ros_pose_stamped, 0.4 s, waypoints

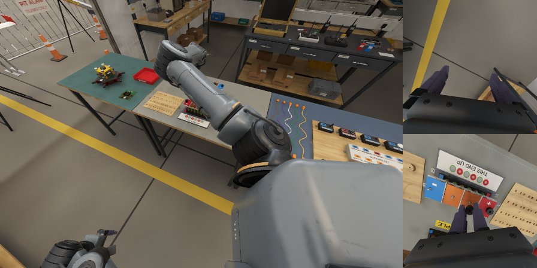R 268 -749 131, 0 0 -100, 98 22 0, 18. L 534 30 20, 0 0 -100, 0 100 0, 94. Base. Head -85 55. Camera 166 -72 716, 5 -57 -82, -100 -8 0
right_pose: {position: {x: 0.2685, y: -0.7488, z: 0.1308}, orientation: {x: -0.624, y: -0.781, z: 0.000, w: 0.002}}
right_gripper: {position: 0.0185}
left_pose: {position: {x: 0.5338, y: 0.0295, z: 0.0202}, orientation: {x: 0.000, y: 1.000, z: 0.000, w: 0.000}}
left_gripper: {position: 0.0940}
base: {forward: 0.0000, left: 0.0000, turn_left: 0.000}
head: {pan: -1.490, tilt: 0.964}

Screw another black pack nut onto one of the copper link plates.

right_pose: {position: {x: 0.2685, y: -0.7486, z: 0.1096}, orientation: {x: -0.625, y: -0.781, z: 0.000, w: 0.002}}
right_gripper: {position: 0.0000}
left_pose: {position: {x: 0.5334, y: 0.0300, z: 0.0203}, orientation: {x: 0.000, y: 1.000, z: 0.000, w: 0.000}}
base: {forward: -0.0002, left: -0.0002, turn_left: 0.000}
head: {pan: -1.488, tilt: 0.964}
